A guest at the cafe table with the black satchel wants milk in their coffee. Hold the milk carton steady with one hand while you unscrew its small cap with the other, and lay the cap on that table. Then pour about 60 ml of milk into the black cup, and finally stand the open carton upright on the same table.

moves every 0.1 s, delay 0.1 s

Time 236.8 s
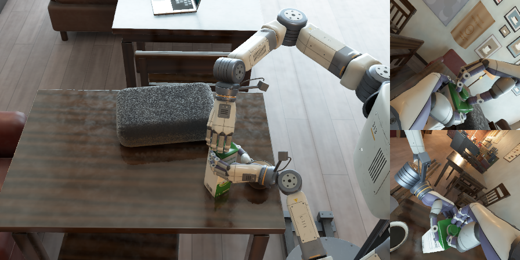C548 R523746456500600500483500401027t515526625i521568625m504568625r487569621l472571610e576700542 L522754455451509587587500549060t515490625i521415626m504415625r488415621l473416609e592780353

Ri500496500m500495500r500496500l500494500
Rt500501500i500499500m500499500r500494500l500494500
Rt501508498i500496499m500498499
Rt501516495i500492498m500496498r500496500
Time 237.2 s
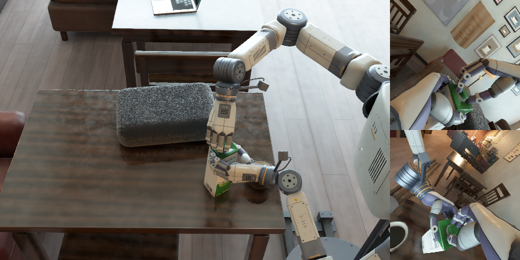C548 R523745455500600500483500401022t515528625i521565626m504565626r487563621l472564610e576700542 L522754455451509587587500549060t515490625i521415626m504415625r488415621l473416609e592780353

Rt502520493i499490497m500494497
Ri499490497
Rt501519494i499488496m500492497r500498500l500498500
Rt501518494
